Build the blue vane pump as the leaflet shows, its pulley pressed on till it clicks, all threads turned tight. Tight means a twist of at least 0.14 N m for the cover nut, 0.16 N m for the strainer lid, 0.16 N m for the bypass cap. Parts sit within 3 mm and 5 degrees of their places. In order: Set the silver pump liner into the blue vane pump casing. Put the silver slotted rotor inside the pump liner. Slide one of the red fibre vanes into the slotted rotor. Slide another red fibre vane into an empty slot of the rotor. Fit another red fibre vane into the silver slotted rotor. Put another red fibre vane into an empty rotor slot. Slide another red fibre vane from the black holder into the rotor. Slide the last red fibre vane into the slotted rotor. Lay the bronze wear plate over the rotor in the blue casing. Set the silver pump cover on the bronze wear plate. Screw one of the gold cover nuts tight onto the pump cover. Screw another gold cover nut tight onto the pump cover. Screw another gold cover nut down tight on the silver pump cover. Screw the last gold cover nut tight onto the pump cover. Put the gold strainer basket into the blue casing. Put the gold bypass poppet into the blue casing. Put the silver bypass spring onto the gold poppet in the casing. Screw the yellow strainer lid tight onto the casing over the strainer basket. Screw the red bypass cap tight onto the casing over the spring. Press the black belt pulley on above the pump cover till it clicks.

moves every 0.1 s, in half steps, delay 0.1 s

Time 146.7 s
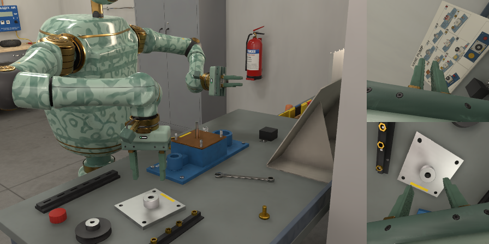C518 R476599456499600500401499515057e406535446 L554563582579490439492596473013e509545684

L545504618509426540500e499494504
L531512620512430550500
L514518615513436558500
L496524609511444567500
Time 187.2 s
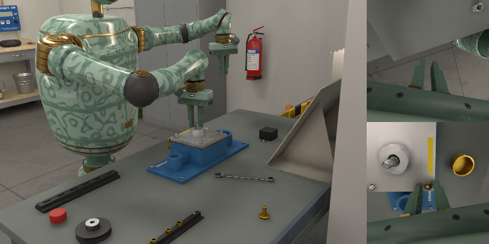C518 R509598548499600499412500548023e473548486 L541568635500600499404500472013e502529694

hold
R497494500
R497484500
R499470494500496500507
R498456486500492500500
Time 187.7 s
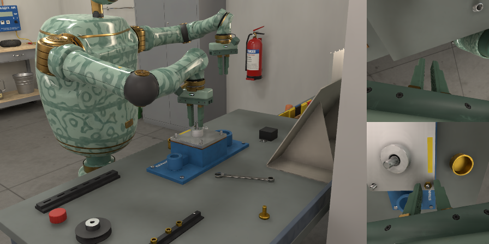C518 R509596548500600499412500548023e473547486 L541568635500600499404500472013e502529694

R495442468500480500500
R491434443500464500500
R489446420500454500500
R486474411500448500500
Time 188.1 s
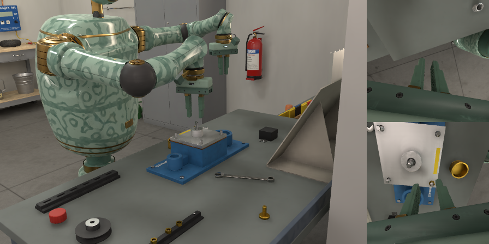C518 R508585541500600500406500535030e471538480 L541568635500600499404500472013e502529694

R487498406499444502500
R487510403499442502500
R486518398498438499500
R484526391498436499500
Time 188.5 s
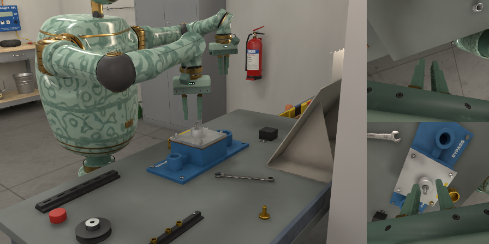C518 R506582524499600500400499501030e460532466 L541568635500600499404500472013e502529694

R485528389497434500500
R485528389499434502500
R485528389500434500500
R485528389500434500500
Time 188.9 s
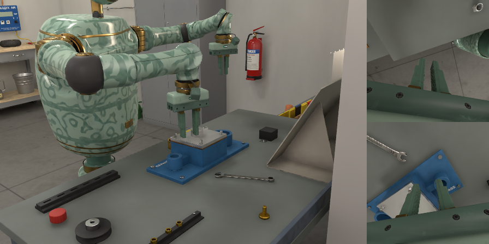C518 R502588501499600499411499455030e445531456 L541568635500600499404500472013e502529694

R485528389498434499500
R485528389498434499500
R485530389497434500500
R485528389499432502500
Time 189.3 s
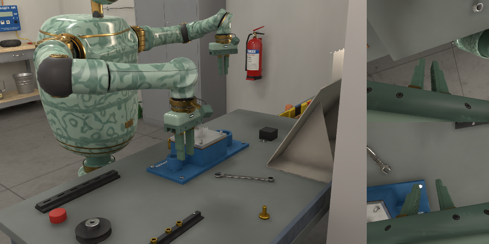C518 R499595475499600500446500416030e432531450 L541568635500600499404500472013e502529694

R485528392500432500500
R486528391500434500500
R485528392498436499500
R486526395498436499500
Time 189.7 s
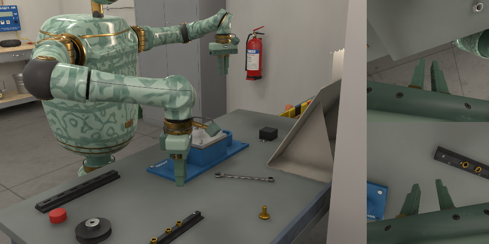C518 R496601451498600500492500400030e426531448 L541568635500600499404500472013e502529694

R486524413500446500500
R491516440500462500500
R497508468498478499500
R499502489
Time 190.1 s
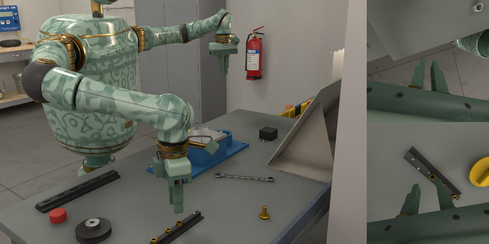C518 R493606433499600501530501404030e426533448 L541568635500600499404500472013e502529694

hold
hold
R502514501
R503530500
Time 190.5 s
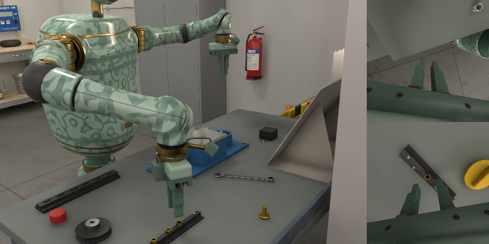C518 R493606431499600500533500406030e426533448 L541568635500600499404500472013e502529694

R501536498
R500530500
R499522502
R499514502
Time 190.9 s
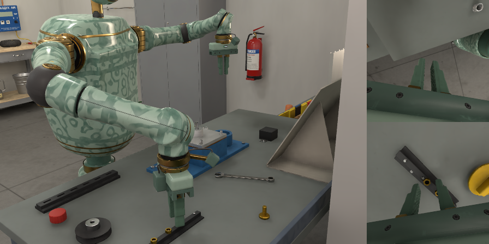C518 R493613431499600500533500406030e428536449 L541568635500600499404500472013e502529694

R500506500500498500500
hold
hold
R499498502500500500470
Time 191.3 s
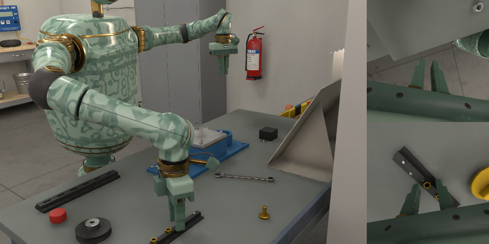C518 R493615431499600500534500406030e428537449 L541568635500600499404500472013e502529694

hold
hold
hold
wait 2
R498484499
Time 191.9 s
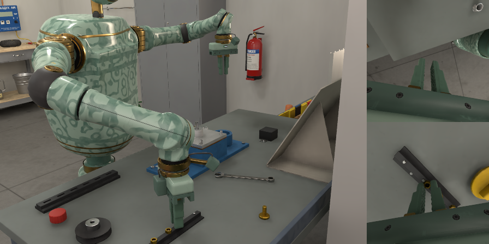C518 R493615431499600500534500406012e428537449 L541568635500600499404500472013e502529694

R500468500
R501452506500496500500
R503442515500488500500
R508446539500468500500
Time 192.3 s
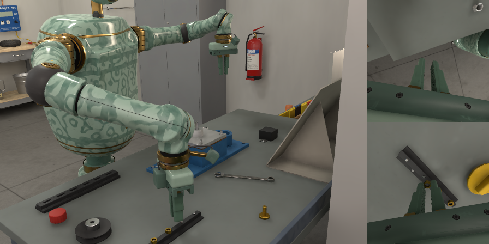C518 R493609432499600500535500406012e427534448 L541568635500600500404500472013e502529694

R514460564499448502500
R518474585499432502500
R522480596502422501500
R524482600502420501500
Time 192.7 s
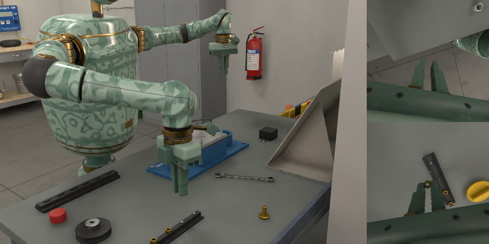C518 R496600444499600499564500424012e427530448 L541568635500600500404500472013e502529694

R523482601502418501500
R523482601500418500500
R523482601500418500500
R523482601502420501500e550480521
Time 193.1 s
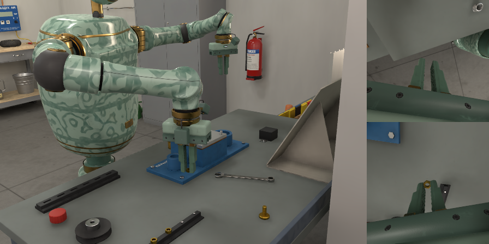C518 R501597465499600498596501473012e433527450 L541568635500600500404500472013e502529694

R523482601502420501500e550476524
R523482601502418501500
R521484600502418501500
R522484598503420500500
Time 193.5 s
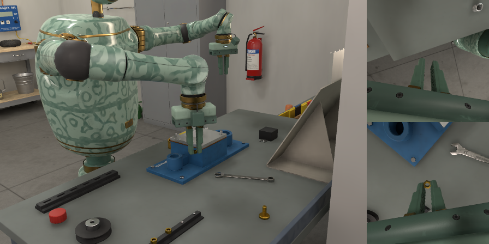C518 R506593486499600498595502533012e444523455 L541568635500600500404500472013e502529694

R520484594501424498500
R518488585500432500500
R516494568500444500500
R509498540503468500500
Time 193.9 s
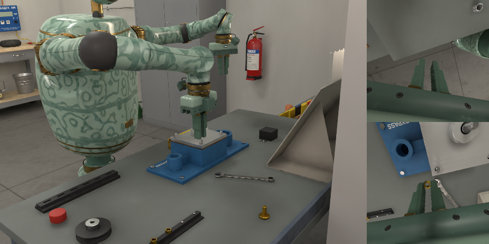C518 R510590504499600499567501574012e456519464 L541568635500600500404500472013e502529694

hold
R498500499500500500500
R498498499
hold
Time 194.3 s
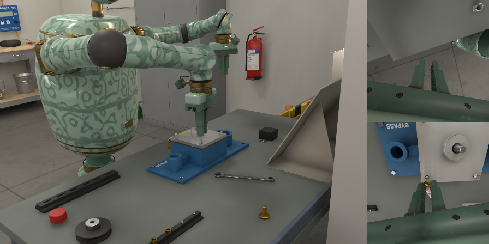C518 R512590511499600499551501586012e459519466 L541568635500600499404500472013e502529694

R500500500
R498504499
R498510499
R500516500
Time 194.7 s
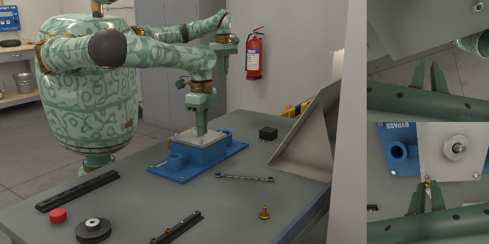C518 R512590511499600499551501586012e459519466 L541568635500600499404500472013e502529694

R500522500
R499522502
R498520499
R498514499
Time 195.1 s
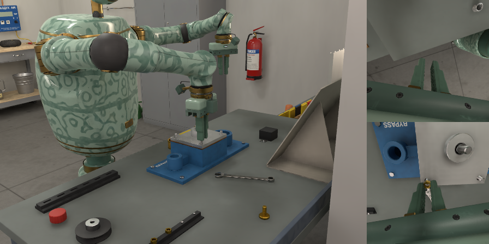C518 R512595511499600499551501586012e459521466 L541568635500600499404500472013e502529694

R500510500
hold
R500502500
hold
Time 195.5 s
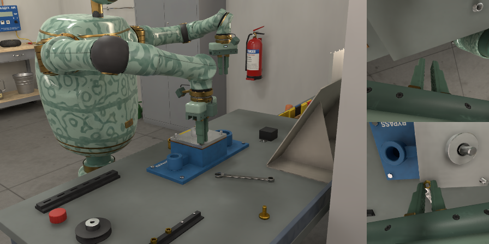C518 R512597510499600499551501586012e460523467 L541568635500600499404500472013e502529694

hold
R498502499500540500500
R497502498501580498500
R497502498501598498500
R497502498500600500500
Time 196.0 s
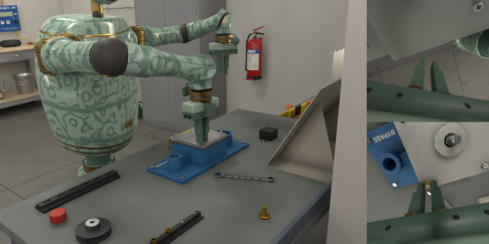C518 R512597510500600499579501562012e459524466 L541568635500600499404500472013e502529694

R496502499500602500500
R496502499500602500500
R496502499500602500500
R496502499500600500500
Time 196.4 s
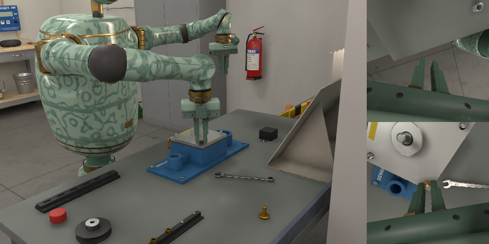C518 R511597510499600499600501493012e458527465 L541568635500600499404500472013e502529694

R496500502500600500500
R496500502500600500500
R496500502500600500500
R498500503500600500500
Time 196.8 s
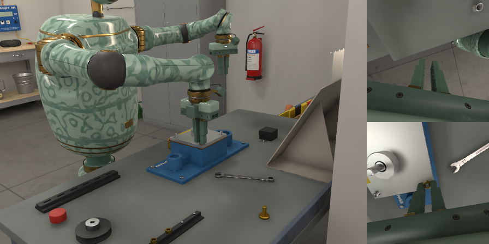C518 R511597510499600499570500429012e458531464 L541568635500600499404500472013e502529694

R498500503498600499500
R498500503500600500500
R499500502501600498500
R500500503500600500500e497528500
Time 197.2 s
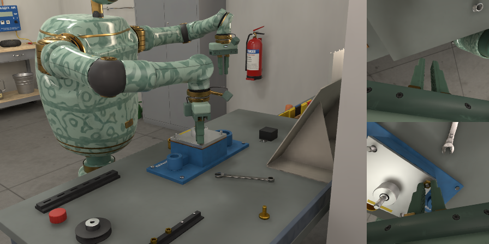C518 R510597511499600499505499400012e457535464 L541568635500600499404500472013e502529694

R500500503500600500500
R500500503500600500500
R502500501500600500500
R502500501500600500500
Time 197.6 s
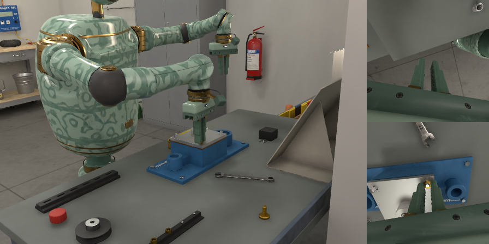C518 R510597512499600499444499417012e457540465 L541568635500600499404500472013e502529694

R502500501500600500500
R503500500500600500500
R503500500500600500500
R503500500500598500500
